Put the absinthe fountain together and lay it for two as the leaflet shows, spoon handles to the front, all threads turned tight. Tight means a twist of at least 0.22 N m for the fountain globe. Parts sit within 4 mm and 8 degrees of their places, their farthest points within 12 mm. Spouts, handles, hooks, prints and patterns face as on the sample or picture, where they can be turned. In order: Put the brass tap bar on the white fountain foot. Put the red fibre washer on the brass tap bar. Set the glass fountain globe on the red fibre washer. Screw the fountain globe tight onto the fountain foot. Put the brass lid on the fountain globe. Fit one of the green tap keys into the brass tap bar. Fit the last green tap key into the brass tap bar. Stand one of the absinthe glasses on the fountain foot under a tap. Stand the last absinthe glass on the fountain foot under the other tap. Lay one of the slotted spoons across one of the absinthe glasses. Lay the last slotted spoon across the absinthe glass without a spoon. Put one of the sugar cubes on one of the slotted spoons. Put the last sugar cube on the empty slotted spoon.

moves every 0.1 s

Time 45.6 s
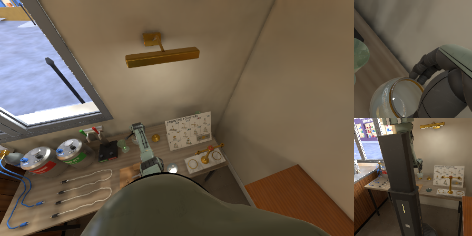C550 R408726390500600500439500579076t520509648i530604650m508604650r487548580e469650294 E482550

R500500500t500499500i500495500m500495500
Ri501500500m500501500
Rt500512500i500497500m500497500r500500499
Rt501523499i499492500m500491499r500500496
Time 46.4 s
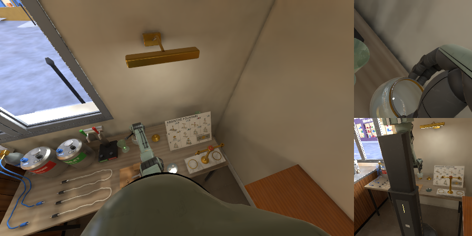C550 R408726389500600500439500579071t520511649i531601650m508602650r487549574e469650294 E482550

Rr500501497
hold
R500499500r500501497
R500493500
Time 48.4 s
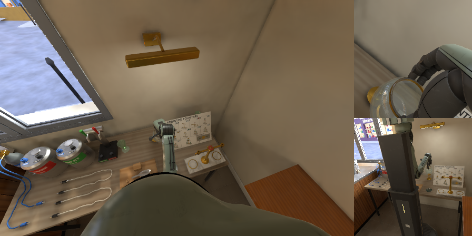C550 R466690375493599512460486591071t520511649i531601650m508602650r487551567e494666262 E482550

R550480487506508500500
R551480488506508500500
R551481488505507500500
R551481488505507499500
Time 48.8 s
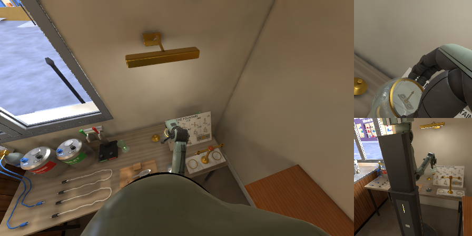C550 R489682370493598521471478593071t520511649i531601650m508602650r487551567e497668253 E482550

R550481488505507499500
R550481488504507499500
R550480488503507499500
R550479487501507499500
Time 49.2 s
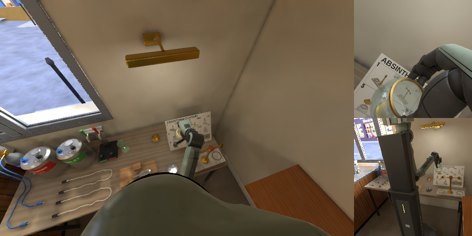C550 R510674365496596528480472594071t520511649i531600650m508602650r487551567e498668250 E482550

R550479487500506499500
R549476486498505499500
R547475485495505499500
R546472485493505499500
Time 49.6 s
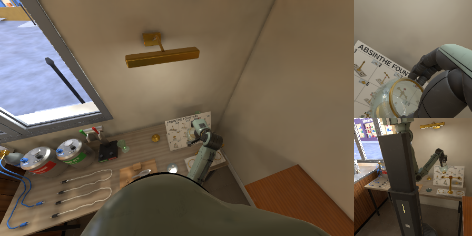C550 R532664358499597525488476596071t520511649i531600650m508601650r487551567e504667256 E482550

R545471484491504499500
R544470483490503499500
R543473483488503500500
R539485484488503501500
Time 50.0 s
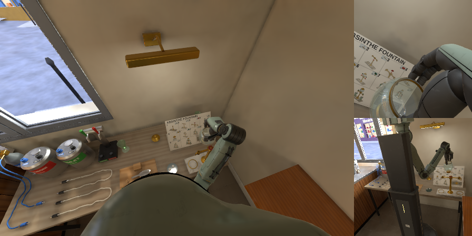C550 R551653350501599510493490599071t520511649i531600650m508602650r487551567e519661270 E482550

R532498486490503501500
R519508491493502500500
R506511497
R500507500
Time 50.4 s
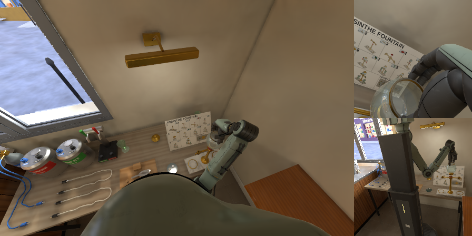C550 R559656346500600500496500600071t520511649i531600650m508602650r487551567e524659272 E482550

hold
R500499500
hold
hold
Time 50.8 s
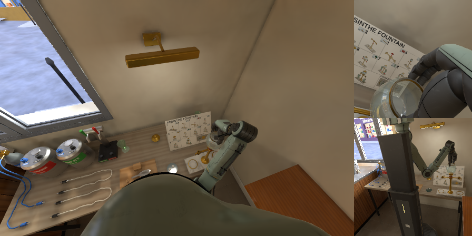C550 R559656346500600500496500600071t520511649i531600650m508602650r487551567e524660272 E482550

R500502500
R499506500
R499508500
R500508500
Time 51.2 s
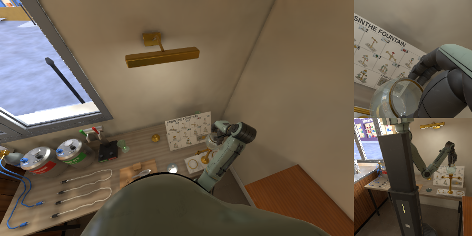C550 R559659346500600500496500600071t520511649i531600650m508602650r487551567e522660271 E482550

R500507500
R500506500
R500503500501500500500
hold
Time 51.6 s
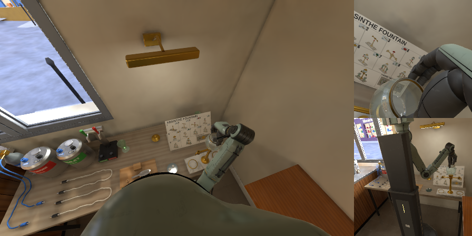C550 R560661346500600500496500600071t520511649i531600650m508601650r487551567e521661270 E482550

hold
R500502500500504500500
R500502500500508500500
R500502500500512500500
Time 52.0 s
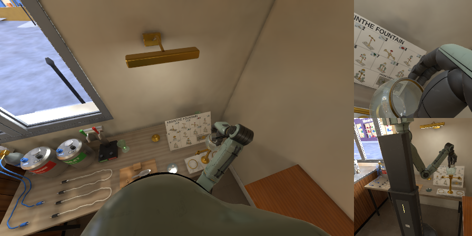C550 R560661346500600500501500600071t519510649i531600650m509601650r487551567e520661269 E482550

R500502500500516500500t503530496i498486499
R500502500500518500500
R500502500500519500500
R500502500500519500500
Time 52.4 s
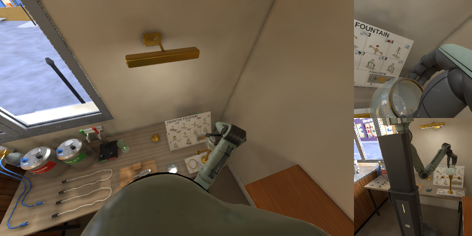C550 R560661346500600500527500596071t520511649i531600650m508601650r487551567e516663268 E482550

R500502500500519500500
R499502500500519500500
R499502500500519500500
R500502500500519500500
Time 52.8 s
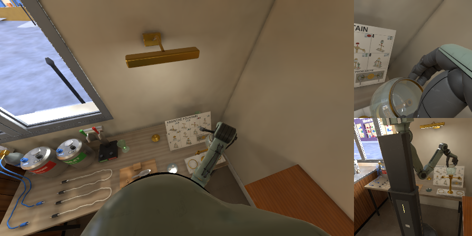C550 R560661346500600500553500585071t520511649i531600650m508601650r487551567e512664267 E482550

R499502500500519500500
R499502500500518500500
R499502500500517500500
R499502500500513499500t501530496
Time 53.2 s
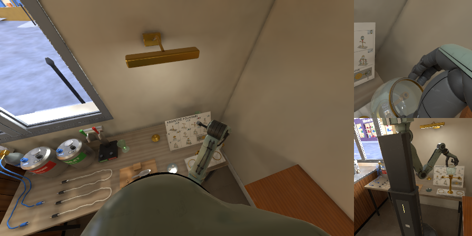C550 R560661346500600501574500567071t520511649i531600650m508601650r487551567e510664268 E482550

R499502500500509499500
R499502500500505500500
hold
hold
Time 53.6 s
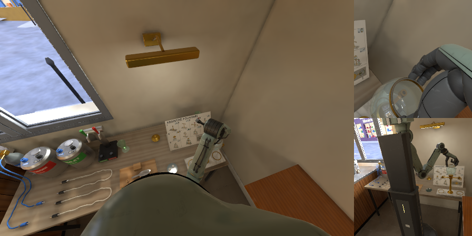C550 R560661346500600501579499561071t520511649i531600650m508601650r487551567e509664269 E482550

R500503500t501515499i499493500m500493499
Rt499500500i500499500m500499500
Rt500499500i500501500m500501500
hold
Ri500501500m500501500
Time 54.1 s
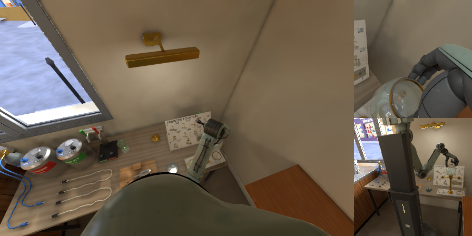C550 R560662346500600501579499561075t519508649i531602650m508603650r487551567e509664269 E482550

Rt501500500i500501500m500501500
Rt500496500i500505500m500505500r500500501
Rt500492500i500510500m500508500r500498506
Rt500491500m500508500r500497508
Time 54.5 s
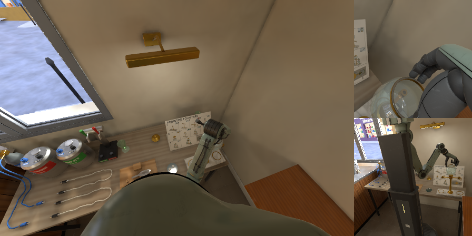C550 R560662346500600501579499561088t519502649i531610650m508610650r487550571e509664268 E482550

Rt500495500r500498508
Rr500499506
hold
Rr500500502
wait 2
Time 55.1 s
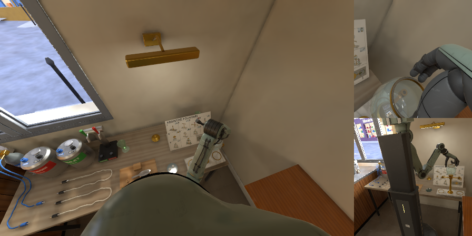C550 R560662346500600501579499561094t519499649i531612650m508613650r487548579e509664268 E482550

R500493500
R500486500500499500500
R500486500500494499500
R500490500502489498500
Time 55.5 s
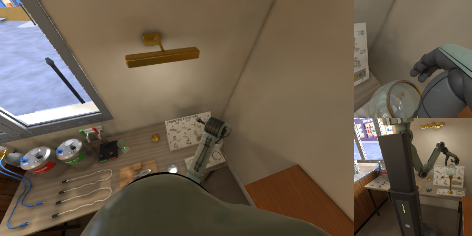C550 R560658346501600501577499564094t519499649i531612650m508613650r487548579e511663271 E482550

R499493501503485498500
R499495501503483498500
R500497501503483498500
R501497501504483498500
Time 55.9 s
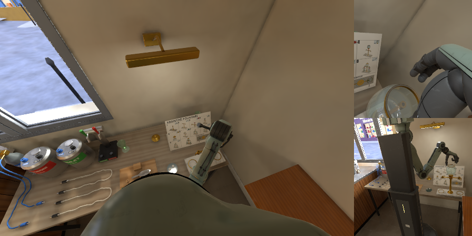C550 R560655347504600506559493581094t519499649i531612650m508613650r487548579e512664268 E482550

R500497502505482498500
R500498502505482498500
R500499502505483498500
R500499502505483498500
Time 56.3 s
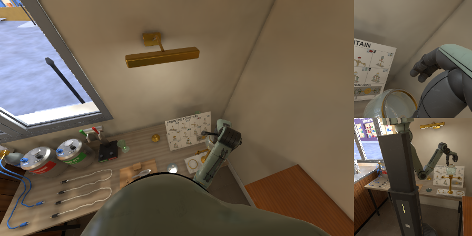C550 R560654348504599514534485593094t519499649i531612650m508613650r487548579e513664265 E482550

R501498502505483499500
R501498501505483499500
R501499501506483499500
R501500502506484499500
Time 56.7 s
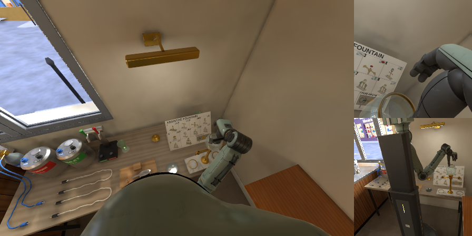C550 R560654349502597523508477597094t519499649i531612650m508613650r487548579e516664263 E482550

R501500501506486500500
R500499501505487500500
R500499501503491500500
R501500501502494501500
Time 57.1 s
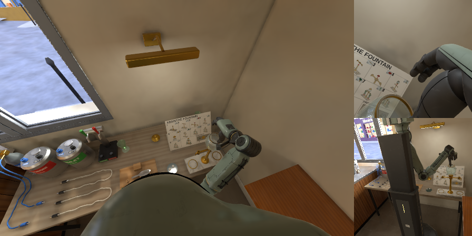C550 R560653350497595530490470595094t519499649i531612650m508613650r487548579e519663263 E482550

hold
hold
hold
Rt506504501i500504499m500501500
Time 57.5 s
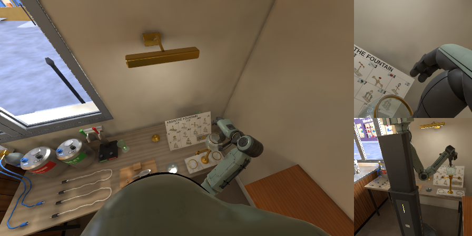C550 R560653350496595531488469594094t520499649i531613650m508613650r487548579e520663263 E482550

Rt536523500i501517496m500512501r500499508
Rt563555486i502541482m499535496r498510540
Rt560582463i503545474m498551486r494559563
Rt520591447i502534476m498552474r492611535
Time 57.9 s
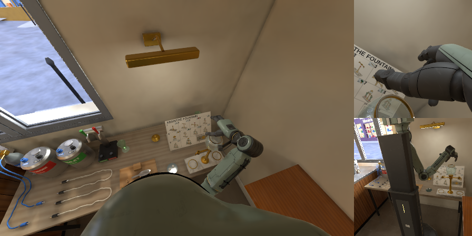C550 R560653350496595531488469594071t593569624i534658629m507660641r482584641e520663263 E482550

Rt486570454m498532478r494605495
Rt476539475i501509491
Rt490512491i499500500m499502498
Rt496493507i492475521m499479515r500493505
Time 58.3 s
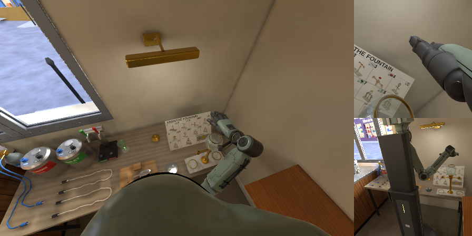C550 R560653350496595531488469594033t574621589i533668621m505680626r478667623e520663263 E482550

Rt493476515i488436535m499416524r502446522
Rt479461515i491405526m502382484r506396498
Rt462453502i497423508m503407450r508401452
Rt456451495i502454496m504461451r507445442
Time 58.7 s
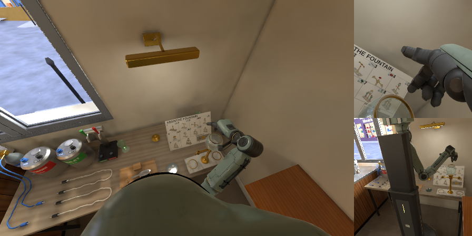C550 R560653350496595531488469594000t571603606i522572652m507555605r486552603e520663263 E482550

Rt456450493i501483496
Rt461452489i499491498m500498492
Rt463452487m500500494r500500494
R502505500t466454489i499493498r500501495
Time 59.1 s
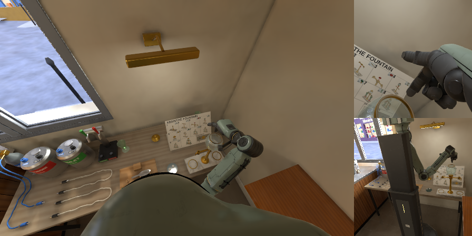C550 R560654350496595531488469594000t568601609i521569652m507552591r487548582e520663263 E482550

R506513500t464452487i498492498
R513518498t466454489
R522518494t465452488i497493498
R521513485t468454489i497493498
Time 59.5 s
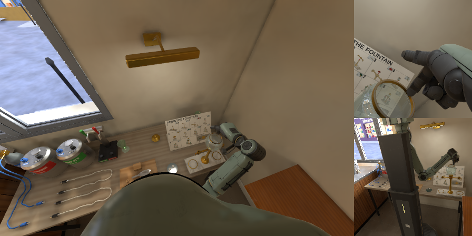C550 R567660349496595531488468594000t565602611i521571652m507553590r487548580e521663261 E482550

R513509473t468453489i496492497
R497507468t486450481i497488497
R479506469t491464492i498482495
R463505479t496489497i499474494
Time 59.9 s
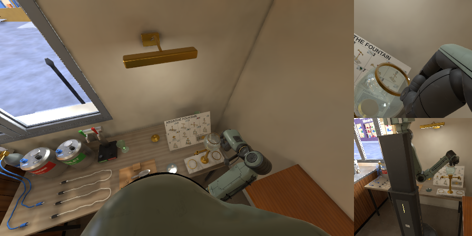C550 R565660337498594534490466594000t535555597i519580654m507553590r487548580e514665255 E482550

R452508492t497495498i499471493
R452510512t498498500i500477493
R465507530t497499500i499489496
R489502538
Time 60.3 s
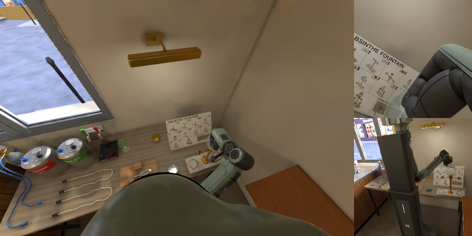C550 R552662343496595531488469594000t533551597i524550646m507553590r487548580e510667253 E482550

R509501537t499501499i496501500
R525501529i496503500
R537501519i496501500
R540501505i497501500
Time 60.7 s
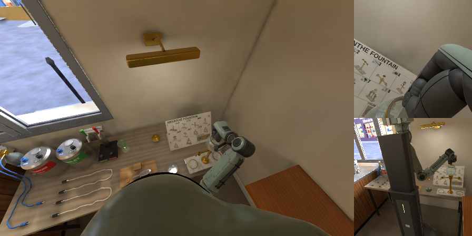C550 R560662354496595530488469594000t532551597i523558649m507553590r487548580e516664261 E482550

R536501489i497501499
R525500475t498501499i498496499
R512500465500500499500t497501499i499495498
R497500462t497501499i500492497
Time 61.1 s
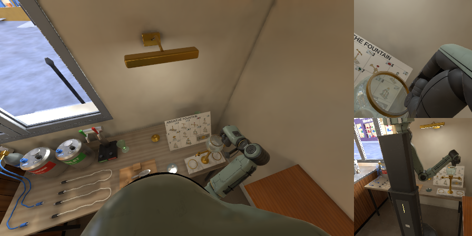C550 R569662344497595531488469594000t530553597i521572652m507553590r487548580e520663259 E482550

R482500465i501488497
R468502474t499500500i502482495
R461504486t499500500i503480495
R464506503i503480494
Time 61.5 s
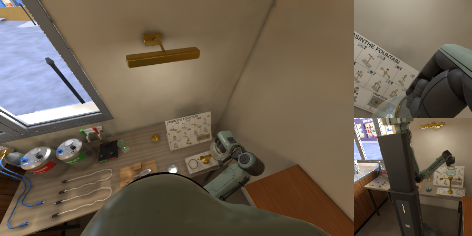C549 R558661337497595532488468594000t528553596i522563651m507553590r487548580e512666253 E482550

R474506519i502483495
R488504529i502486495
R501502533t499500500i503486495
R515501530i502488495
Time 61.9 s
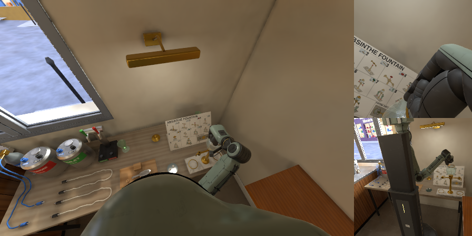C550 R552662349496595530487470594000t527553597i525555648m507553590r487548580e511666255 E482550

R528500523
R538499510i501492497
R540500495i501493497
R531501481i501493497
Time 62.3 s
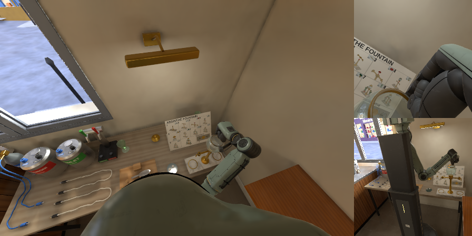C550 R565662352496595531488469594000t527552597i523556648m507553590r487548580e518663261 E482550

R519501469
R504501463i501493497
R489503463i501493497
R476505470i501491497
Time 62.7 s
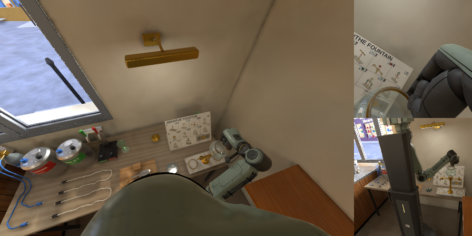C550 R567660339497595532488468594000t527552597i523557649m507553590r487548580e518664257 E482550

R466508481
R464509497i501493497
R469507514
R481505526
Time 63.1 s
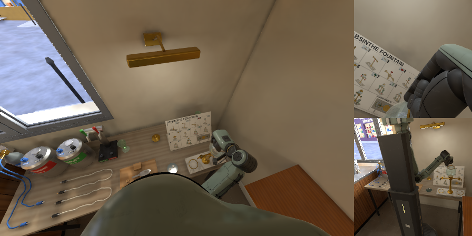C550 R553662340496595531487469594000t527553596i524555648m507553590r487548580e509667252 E482550

R494503532i501496499
R509501531
R523500527
R535500517
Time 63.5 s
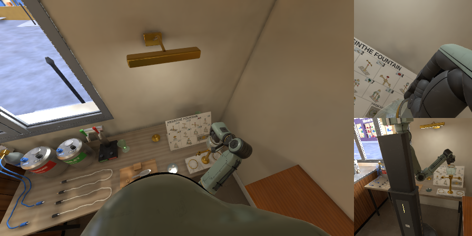C550 R557662353496595530487470594000t527553596i524558649m507553590r487548580e514665259 E482550

R540501502
R535501487
R524501473
R510500464i501489496
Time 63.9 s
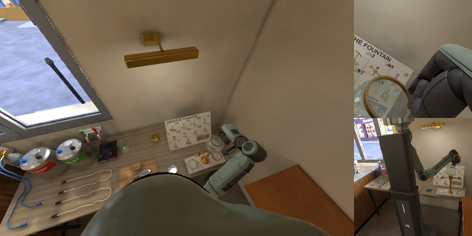C550 R569662347496595531488469594000t527553596i523563651m507553590r487548580e520663260 E482550

R495501461
R480503467i502487496
R467506476i503482494
R465506491i503481493
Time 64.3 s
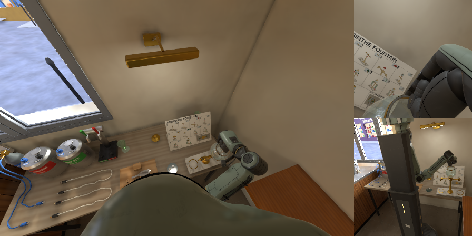C549 R561661337497595532488468594000t527553596i523557649m507553590r487548580e514666255 E482550

R471503510i503485494
R484497520
R498490519i501494498
R505489512i500494498
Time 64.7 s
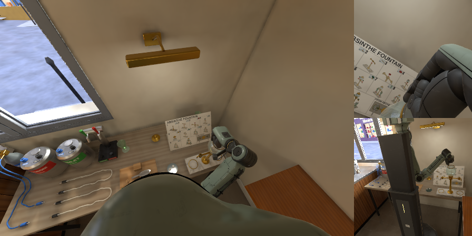C550 R555659343496595530488470594000t527553596i524553647m507553590r487548580e512666254 E482550

R506491504i500496498
hold
Ri500497499
Ri500501500
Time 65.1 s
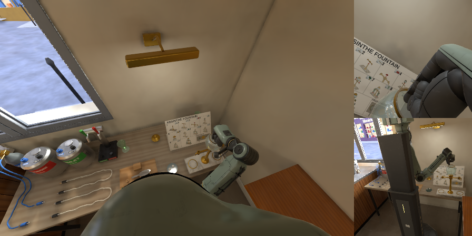C550 R556658344496595530488469594000t527551597i524553647m507553590r487548580e513665257 E482550

hold
Ri500502501
R499500500i500502501
hold
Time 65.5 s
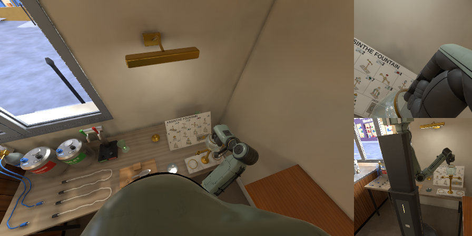C550 R555658344496595530488469594000t527552597i524556649m507553590r487548580e513665257 E482550

R499500501i499502501
hold
hold
R499506506
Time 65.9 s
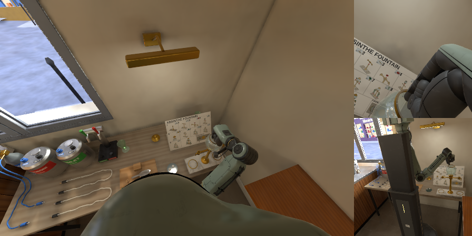C550 R555658345496595531488469594000t527552597i523557649m507553590r487548580e513665257 E482550

R499512513
R506511521
R515506524
R526503513
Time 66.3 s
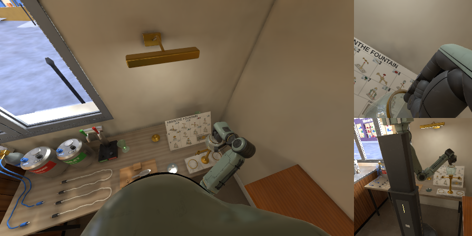C550 R559662353496595530487470594000t527552597i524554648m507553590r487548580e516664261 E482550

R531501499i499503501
R527500484i499504501
R519500473i499505502
R506500467
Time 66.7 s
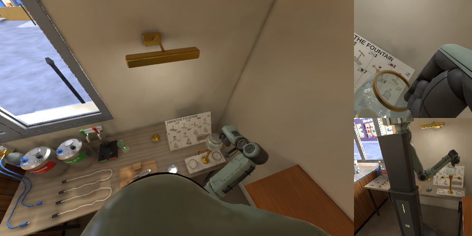C550 R569662345496595531487469594000t527552597i523557649m507553590r487548580e521663260 E482550

R494500467i499505502
R482500474
R472500483i500499500
R467500499
